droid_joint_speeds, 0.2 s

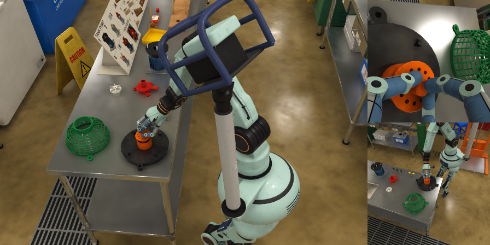R joints 5 25 129 103 38 -94, 461 105 933, 44 55 -71, 90 -26 35, 10, tips 0 -18 146, 2 1 139, -16 9 146. Torso joints 283. Base. Camera -429 855 2169, 45 -53 -72, -80 -60 -5

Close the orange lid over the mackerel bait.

[0.00, 0.00, 0.00, -0.02, 0.01, -0.02, 1.00, 0.000, 0.000, 0.000, -0.018, -0.008, -0.008, 0.011, 0.005, -0.003, 0.000, 0.000, 0.000, 0.00]
